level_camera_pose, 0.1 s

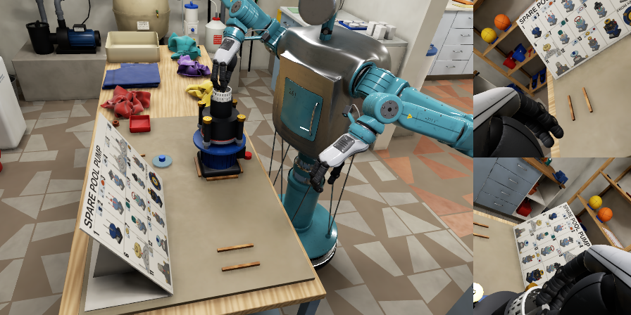R -12 417 930, -5 100 -6, -51 -8 -86, 2, tips 15 37 124, 24 54 125, 6 54 125. L 260 521 624, 0 100 0, 83 0 55, 31, tips 15 -24 124, 24 -70 126, 6 -70 125. Base. Camera 735, 4 59 81, 100 -7 0
R497604483495600494449492414002t500500500i500500500m500500500 L565630406500600500583500555031t500500500i500500500m500500500 B500500500

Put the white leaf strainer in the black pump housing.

R497609483495600494449492414000t500509497i499495498m500496498 Lm500501500
